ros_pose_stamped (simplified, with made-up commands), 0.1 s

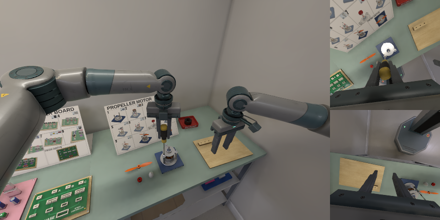R 467 -343 188, 0 0 -100, -17 99 0, 56. L 553 -101 235, -1 0 -100, -23 -97 0, 29. Base. Camera 143 -21 667, 80 -17 -57, -20 -98 0
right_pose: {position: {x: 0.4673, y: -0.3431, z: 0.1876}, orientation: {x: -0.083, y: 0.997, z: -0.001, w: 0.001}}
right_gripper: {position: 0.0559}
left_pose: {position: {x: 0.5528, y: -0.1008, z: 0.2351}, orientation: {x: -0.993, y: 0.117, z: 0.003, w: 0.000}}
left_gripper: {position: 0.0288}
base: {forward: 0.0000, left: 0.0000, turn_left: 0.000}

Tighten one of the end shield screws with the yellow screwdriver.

right_pose: {position: {x: 0.4673, y: -0.3431, z: 0.1877}, orientation: {x: -0.083, y: 0.997, z: -0.001, w: 0.001}}
left_pose: {position: {x: 0.5526, y: -0.0996, z: 0.2362}, orientation: {x: -0.974, y: -0.226, z: 0.003, w: 0.000}}
left_gripper: {position: 0.0187}
